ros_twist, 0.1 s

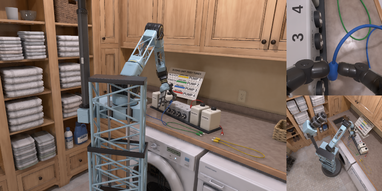R 633 -257 1111, -31 -36 -88, -64 77 -9, 10, tips 0 -19 157, 30 98 175, 0 14 160, -30 104 173. Base. Camera -1172 -322 1669, 95 16 -27, 18 -98 2

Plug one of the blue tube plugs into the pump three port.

twist: {linear: {x: 0.016, y: -0.231, z: 0.086}, angular: {x: -0.16, y: 0.50, z: -0.21}}
gripper: {position: 0.000}
thumb: {thumb_x: 0.000, thumb_y: 0.000, thumb_z: 0.000}
index: {index_x: 0.000, index_y: 0.000, index_z: 0.000}
middle: {middle_x: 0.000, middle_y: 0.000, middle_z: 0.000}
ring: {ring_x: 0.000, ring_y: 0.000, ring_z: 0.000}
cmd_vel: {linear: {x: 0.000, y: 0.000}, angular: {z: 0.00}}
